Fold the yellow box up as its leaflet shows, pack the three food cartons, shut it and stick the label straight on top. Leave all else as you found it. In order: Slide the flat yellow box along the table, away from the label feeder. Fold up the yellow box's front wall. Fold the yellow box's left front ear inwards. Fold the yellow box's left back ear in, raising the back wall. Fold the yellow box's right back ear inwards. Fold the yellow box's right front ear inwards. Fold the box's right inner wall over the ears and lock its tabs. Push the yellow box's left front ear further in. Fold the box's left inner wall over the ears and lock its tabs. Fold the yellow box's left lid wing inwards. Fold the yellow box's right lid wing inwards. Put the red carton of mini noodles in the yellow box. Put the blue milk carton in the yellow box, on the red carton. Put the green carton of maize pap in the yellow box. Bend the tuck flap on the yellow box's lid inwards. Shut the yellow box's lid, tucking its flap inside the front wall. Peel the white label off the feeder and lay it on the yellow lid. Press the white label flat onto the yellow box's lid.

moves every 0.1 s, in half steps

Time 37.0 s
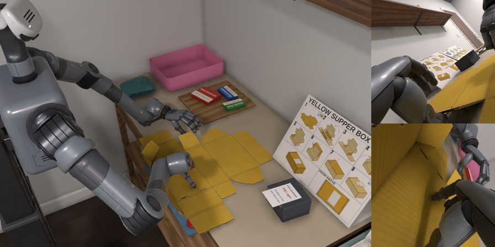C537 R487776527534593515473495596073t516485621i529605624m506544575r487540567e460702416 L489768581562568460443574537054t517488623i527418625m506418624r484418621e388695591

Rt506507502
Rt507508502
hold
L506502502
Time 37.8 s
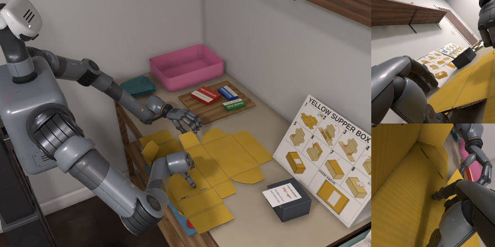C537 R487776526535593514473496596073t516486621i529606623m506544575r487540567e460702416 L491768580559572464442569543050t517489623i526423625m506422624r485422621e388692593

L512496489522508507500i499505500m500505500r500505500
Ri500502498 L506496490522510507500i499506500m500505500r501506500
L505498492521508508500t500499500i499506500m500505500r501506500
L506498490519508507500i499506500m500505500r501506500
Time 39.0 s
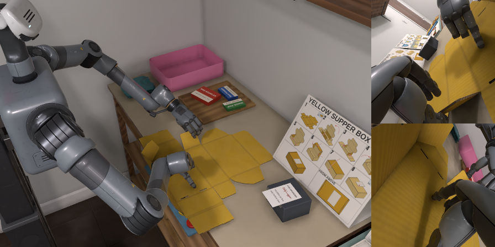C537 R487776526535593514473496596073t517485621i529606624m506544575r487540567e460701416 L492765574542590494446530579031t517489623i524443625m506441625r487443621e392676600

Ri501505497 L508502491522508507500i499506500m500505500r500506500
L509502489522508507500m500505500r500505500
Ri501506497 L508502488521508508500m500505500
L508502488521508508500t500490500i500503499m500501500r500504500
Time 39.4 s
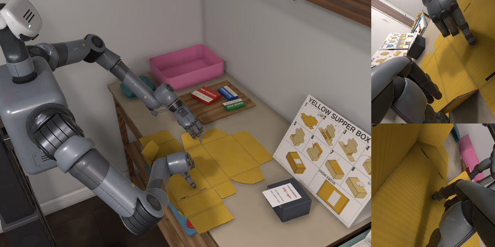C537 R487776526535593514473496596073t517486621i529606623m506544575r487540567e460701416 L493765571538592507450514586025t517489623i524449625m506447625r487448621e397670600

L508502491521508508500t501479498i499508496m500502498r500504500
Ri501506497 L506504494519508507500t502469493i499514493m500505496
L506504499519506507500t503467490i499515492m500507496
L504504500516504505500t502477492
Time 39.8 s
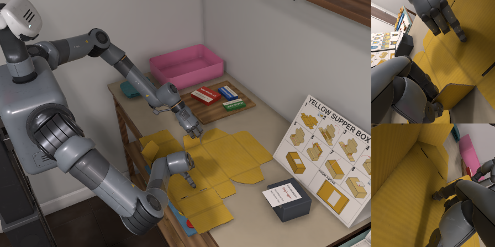C537 R487776526535593514473496596073t517486621i529607623m506544575r487540567e460701416 L493765570534592519455498589000t518469621i523455622m506452621r487452621e403663598

Ri501506497 Lt503476491i499516492m500507498
R498532499i501506497 Lm500506499
Ri501506497 Lt503475491i499518491m500507499
Lt503473490
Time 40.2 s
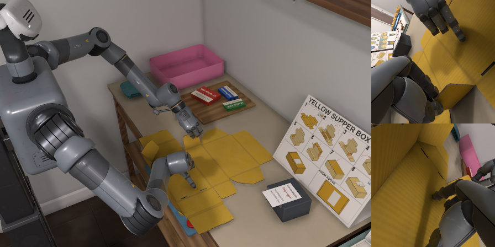C537 R487776526535593513473496596073t517486621i529607623m506544575r487540567e460702416 L493765570534592521455496589000t517469622i523456623m506455622r487452621e404662597

Lm500506498
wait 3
Ri501507496 L507506504
Ri501507496 L508508505
Rt508505501i501507496
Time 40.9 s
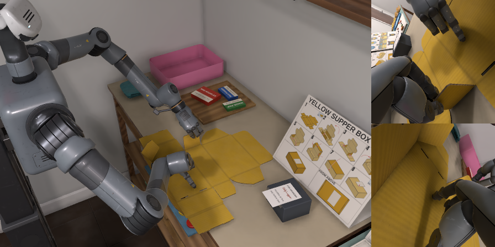C537 R487776526535593513473496596073t517486621i529607623m506544575r487540567e460702416 L493765570534592520455497589000t517469622i523456623m506456622r487452621e404662597

Lt503472489m500507497
R499532497 L508506505
hold
Ri501506497 L507506504
L497496498
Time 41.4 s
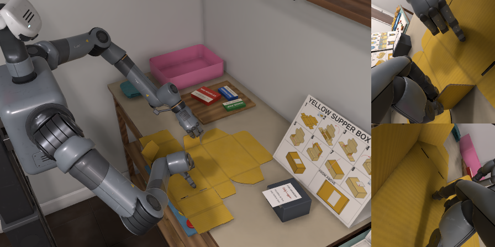C537 R487776526535593513473497596073t517486621i529607623m506544575r487540567e460702416 L493765570534592521455496589000t517470623i523456623m506456623r487452621e404662597

L485488493502498501500
L478484486503496502500m500507495
R499530497 L474484481504496505500
L470486481501494506500
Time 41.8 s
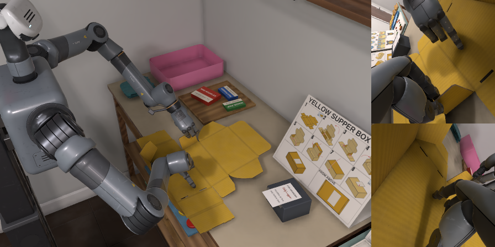C537 R486776526535593513473497596074t517486621i529609622m506544575r487540567e460701416 L488762567532592524453493588000t517470623i523456623m506456622r487452621e401657600

R501530498 L472488480500492504500
R503530495i500503498 L472492477500492504500
R506530494i500501499 L473494476498494503500
Ri500500499 L470500476498492503500
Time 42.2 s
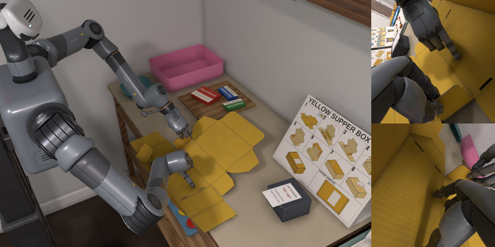C537 R486776527535593512472497596075t518486621i530611621m506544575r487540567e461701416 L481761564529592526447493585000t517470623i523456623m506456622r487452621e397656602

Ri500499500 L468504475497492501500
Ri500498500 L470508476494492501500
Ri500498500 L470516476492494502500
Rt506505501i500497500 L468528475490494501500
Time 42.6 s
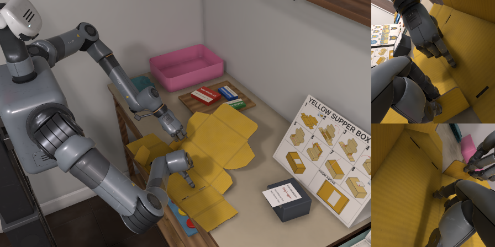C537 R486776527535593512473497596075t518486621i530611621m506544575r487540567e460701417 L476761561529592525443495582000t514470622i523456623m506456622r487452621e391659605

Ri500497501 L466536479492494502500t506471488i499515492m500506497
Ri500497501 L473544487
Rt506505501i500496501 L482552491497498508500
R509532494t506505501 L493554500504498512500
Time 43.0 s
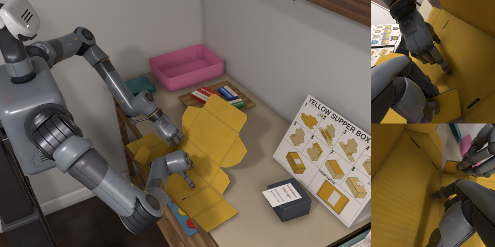C537 R486776527535593513473497596074t518486621i529609622m506544575r487540567e460702417 L472762556529593524441498581000t513466621i524452624m506454623r487452621e387664606

R509534494i500496501 L498556506509498515500
Rt506505502 L501560513509500515500
R508536495i500496501 L501564517509500515500t507476491i498521490
L503562518511500516500
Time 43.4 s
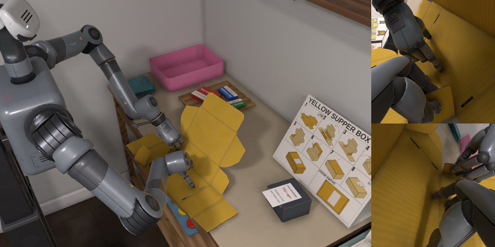C537 R486776527535593514473496596074t517485621i529607623m506544575r487540567e460702417 L472767556521592533441485579000t516467621i524452624m506455623r487452621e396661602

L505552515510500514500
Rt506506502 L504542512506500509500
Ri500499500
Ri500499500
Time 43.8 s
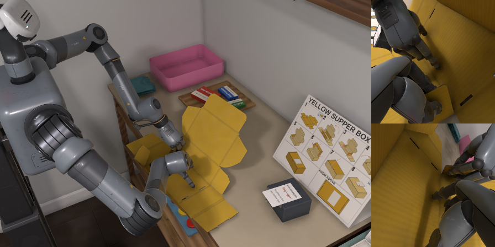C537 R486776527535593514473496596073t517486621i529607623m506544575r487540567e460702417 L472768556518591538441479578000t516468621i524452624m506456623r487452621e402658599

Ri500499500
Ri500499500 Lt505474490i499515493
Ri500499500 Lt504480493i501494502
Ri500499500
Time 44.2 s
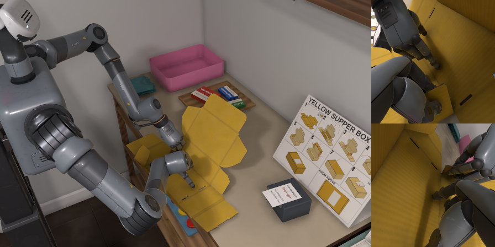C537 R486776527535593514473496596073t517486621i529607623m506544575r487540567e460702417 L472769556517591538441479578000t516466621i524448625m506455623r487452621e402658599

Ri500499500 Li501487503
Li501487502
Li501488502
Ri500500499 Li501488501
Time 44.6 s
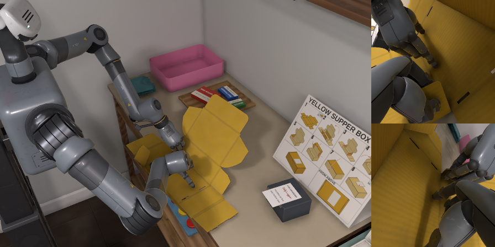C537 R486776527535593514473496596073t517486621i529607623m506544575r487540567e460702417 L472771557517591538442479578002t516462620i525434628m506452625r487452621e402659599

Rt506505501 Li501488501
Li501488500
Lt503488496i501488500m500512494
hold
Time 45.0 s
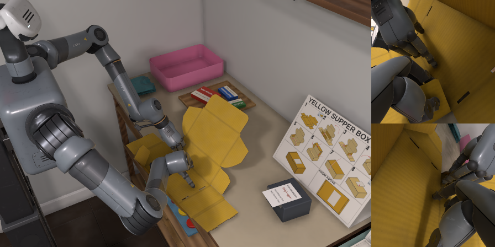C537 R486776527535593513473496596073t517486621i529607623m506544575r487540567e460702417 L473771557518591537442479579007t516459619i526423629m506450626r487452621e402660599

hold
hold
Ri500500499 L497522505
L495526504
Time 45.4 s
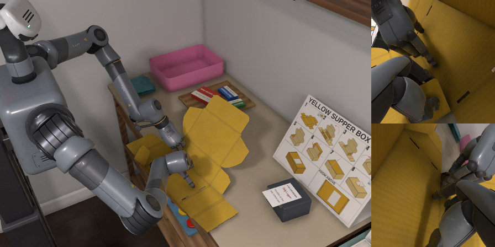C537 R486776527535593513473496596073t517486621i529607623m506544575r487540567e460702417 L473771557518591537442479579008t516459619i526420629m506450626r487452621e402660599

L495530504
L498530503
L496532502
Ri500500499 L496534502i501488498
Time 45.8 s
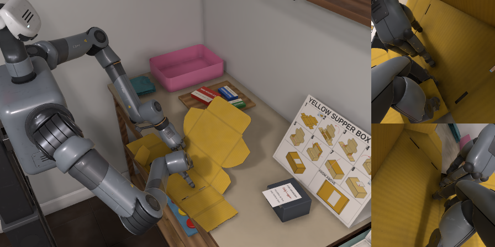C537 R486776527535593513473496596073t517486621i529607623m506544575r487540567e460702417 L473773557518591538441479578009t517460619i527419629m506450626r487451621e402662599

Ri500500499 L495534504
Ri500500499 L497532505i501488498
L497536505i501489498
hold
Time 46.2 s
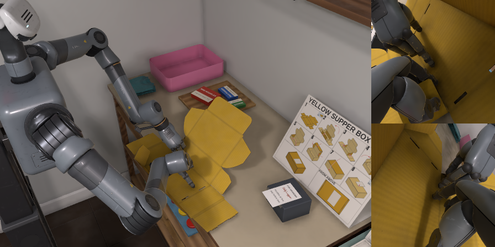C537 R486776527535593513473496596073t517486621i529607623m506544575r487540567e460702417 L473773557518591538441479578011t517460619i527416628m506450626r487451622e402663599

L497538505
hold
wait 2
L497534505505500508500
L496530507510500514500
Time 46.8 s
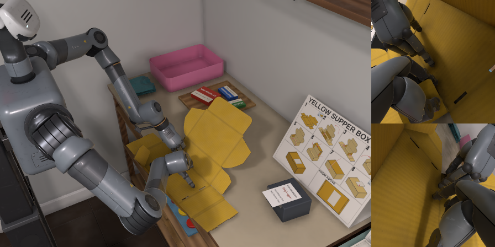C537 R486776527535593513473496596073t517486621i529607623m506544575r487540567e460702417 L473773557518591538441478578011t517460620i527416628m506450626r487451621e402662598

Ri500501499 L496528507512500515500i501489498
Ri500501499 L493530507515500514500i501489498
L493532507
Li501489498
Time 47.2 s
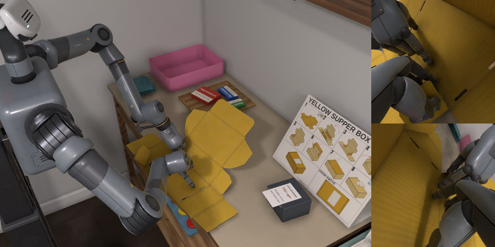C537 R486776527535593513473496596073t517486621i529608623m506544575r487540567e460702417 L473773558513589543443471577013t518460620i527412628m506450626r487451621e408657595

L493536507
Li501489498
hold
L495536504
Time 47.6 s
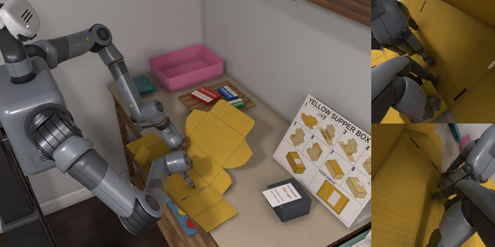C537 R486776527535593513473496596073t517486621i529608623m506544575r487540567e460702417 L472772558514589543443472577014t518460620i527410628m506450626r487451622e407657596

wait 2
Ri500500499
L496536502506498506500
L496536502501498503500
L496536502497500501500
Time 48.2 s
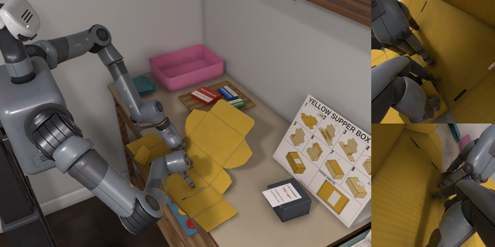C537 R486776527535593513473496596073t517486621i529608623m506544575r487540567e460702417 L472773558515590541442474577013t517460620i527411628m506450626r487451622e405659597

L497536501496500500500
L497534501497500501500i501493499
L497530501i501488498
Li501486497
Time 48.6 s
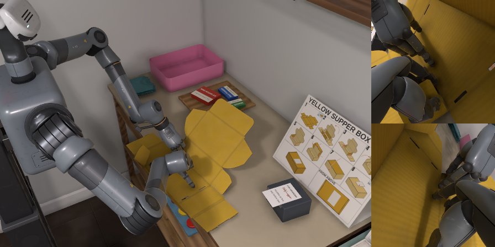C537 R486776527535593513473496596073t517486621i529608623m506544575r487540567e460702417 L473773558518591537442479579012t517460619i527413628m506450626r487451622e402662599

L497530501501498506500
hold
Li501486497
hold
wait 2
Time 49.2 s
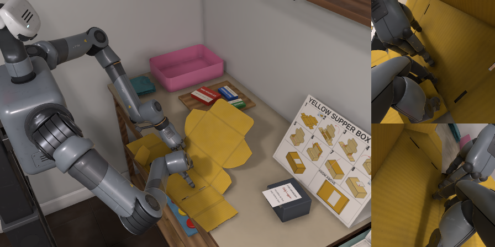C537 R486776527535593513473496596073t517486621i529608623m506544575r487540567e460702417 L473773558518591537442479579012t517459619i527412628m506450626r487451622e402662599

L497534501496500502500
L499536497487500494500
Ri500500499 L498536499487498494500i500497500
Ri500500499 Li499507501
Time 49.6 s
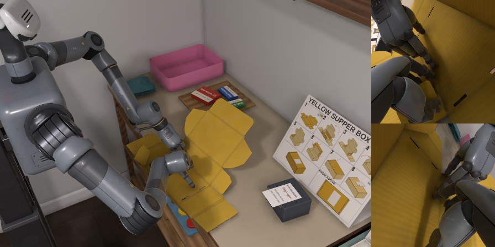C537 R486776527535593513473496596073t517486621i529608623m506544575r487540567e460702417 L473774557522592532441487579020t516463620i528403626m506452626r487450622e397667601

Ri500500499 L500530504496500502500t503488496i499505501
L501530503i500504501
Ri500500499 Li499506501
Ri500500499 Li499506501
Ri500500499
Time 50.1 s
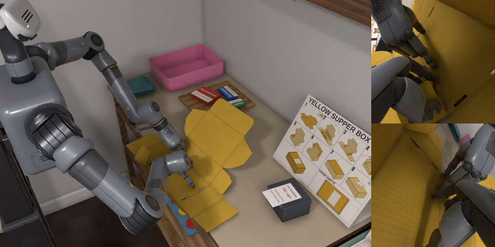C537 R486776527535593513473496596073t517486621i529608623m506544575r487540567e460702417 L473774557522592532440487579017t516464620i528409627m506452625r487450622e397667601

Ri500500499 Li500501500
Ri500500499 L500532504i500503501
R509534494i500500499 Li499506501
R506528494503500502500i500500499 L502524504
R505522496505500503500i500500499 L504518505499500502500
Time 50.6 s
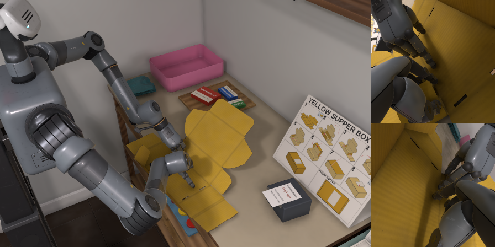C537 R486776527536592514473496596073t517486621i529608623m506544575r487540567e460702416 L473774557521592532440486579015t516464620i527414628m506452625r487450622e397667601

R502518497507502504500i500500499 L505510503500500500500i500499500
R501512498 L508504503
R499512497506500502500 L512504503500504500500
L518504505500508500500
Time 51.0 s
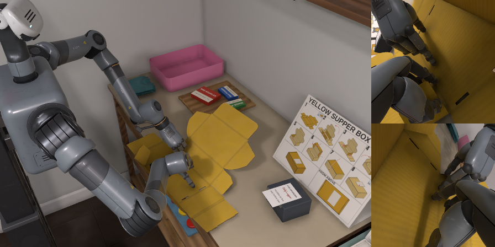C537 R486776526536592515473495596071t517487621i529605624m506544575r487540567e459703415 L474774558521592533442485580015t517464620i527412628m506452626r487450622e398666601

R498514499i500503498 L519504503498510499500
Ri500504498 L521504504498512499500
Ri501505497 L518504505498512499500
Ri501506497 L521504504498510499500
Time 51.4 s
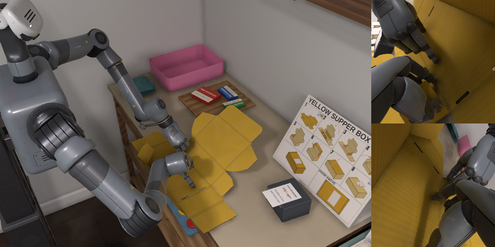C537 R486776526536592515473495596071t517487621i529605624m506544575r487540567e459702415 L478773559524592530448486584015t517463620i527412628m506452626r487450622e401664599

L519506503500510500500
Ri501505497 L519504503501508498500
Ri501505497 L513504501499506497500
hold
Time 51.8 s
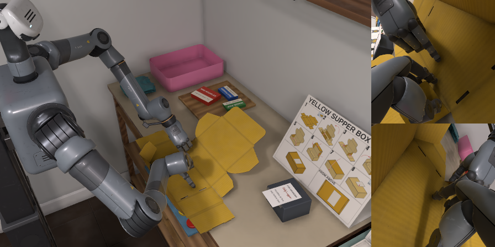C537 R486776526536592515473495596072t517487621i529607623m506544575r487540567e459702415 L480774559525592529452485587015t517463620i527412628m506451626r487450622e404662597

R496514502
hold
hold
hold
R497518501502498504500
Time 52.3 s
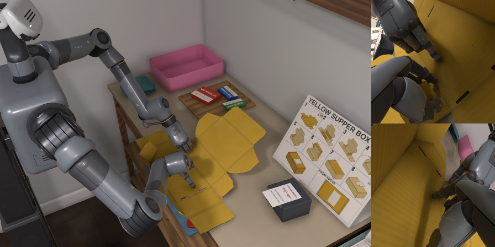C537 R486776526536592515473495596073t517486621i529607623m506544575r487540567e459702415 L480774559525592529452486587015t517463620i527412628m506451626r487450622e404663597

R498524499501498503500
R499528497499498502500
R498532496498498503500
R498534496 L504506500500500500500
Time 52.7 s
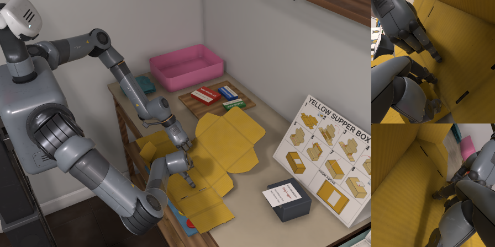C537 R486776527536592514472497596073t518486621i529608623m506544575r487540567e460702416 L480773559526592529452486587015t517463620i527412628m506451626r487450622e404663597

hold
Ri500503498
Rt505505501
hold
R498536496i500503498
R498538496i500503498
R498540496t504506501i500503498
R498542496i500503498 Li501493499
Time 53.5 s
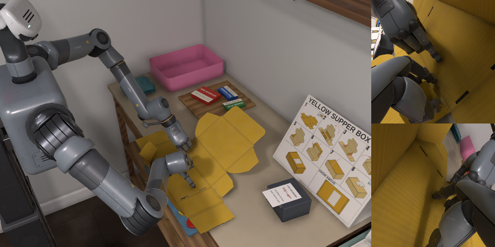C537 R486776527536592514472496596074t517486621i529608623m506544575r487540567e460702416 L480773559525592529452485587015t517463620i527412628m506451626r487450622e404663597

Ri500503498
Ri500503498
Rt505506502i500503498
Ri500503498
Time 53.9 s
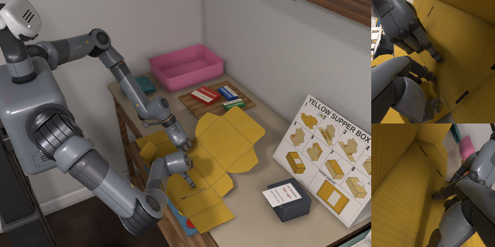C537 R486776527536592514472496596074t517485620i529607623m506544575r487540567e460702416 L480774559525592529452485587018t517463620i528406627m506451626r487450622e404663597

Ri500503498
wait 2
R499542494496498502500t505507502
R499542494494498501500
R500542493493498500500i501504498
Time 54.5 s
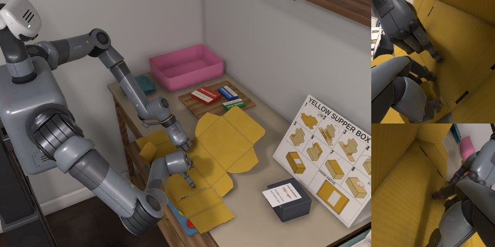C537 R486776527536592514472496596074t517485621i529607623m506544575r487540567e460702416 L480773559526592529452485587018t517463620i528406627m506451626r487450622e404663597

R499544494i500504498
hold
hold
Lt500498501i501494499m500500499r500496500
Rt504506501 Lt500499504i500495499m500493501r499493500
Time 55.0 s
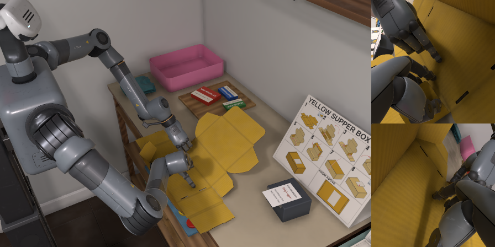C537 R486776527536592514472497596074t517486621i529608623m506544575r487540567e460702416 L480773559526592529452486587020t517463621i528403626m506450626r487448622e404663597

R498544496 Lt501495503i499513502
Lt501495502i499514502m500493500r499494500
Rt503506501 Lt500499502i499513502m500493500r499493500
Lt500501500i500503500m500493499r499492500
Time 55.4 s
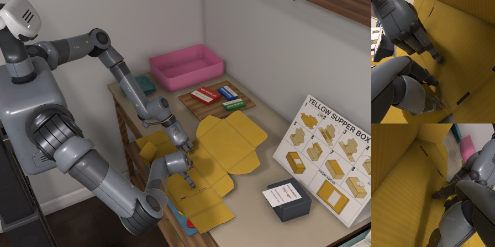C537 R486776527536592514472497596074t517486621i529608623m506544575r487540567e460702417 L480773559526592530452486587017t516463626i527419629m506440627r486438622e404663597

Lt500505499i500498500m500497500r499493501
Lt499510500m500501501r500498502
Lt499511500r500503501
Lt499512499i500499500r501506500
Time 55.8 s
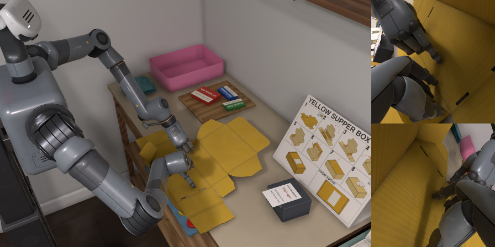C537 R486776527536592514472497596074t517486620i529608623m506544575r487540567e460702416 L480774559526592529452486587029t515474625i527416629m506440628r486436624e404663597

Lt499510499i500501500m500501500
Ri500502499 Lt500501499i500501500
Lt502486498i500501500
Li500502500
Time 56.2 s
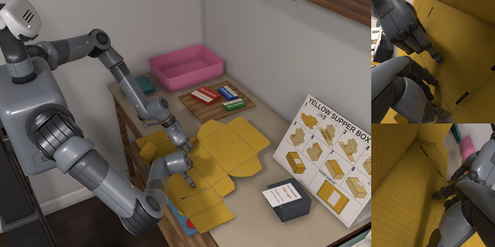C537 R486776527536592514472497596074t517486620i529608623m506544575r487540567e460702416 L480774559526592529452486587028t515474624i527418629m506440627r486439623e404663597

Lt502487498i500503500
hold
Li500503500
Rt503506502 Lt501497499
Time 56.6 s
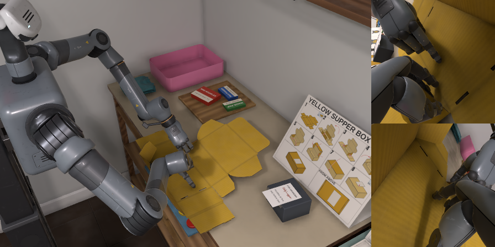C537 R486776527536592514472497596074t517486620i529608623m506544575r487540567e460702416 L480774559526592529452486587020t516467623i526421629m506440627r486439623e403663597

L508504503i500502500
hold
R499544494 Li500501500
hold
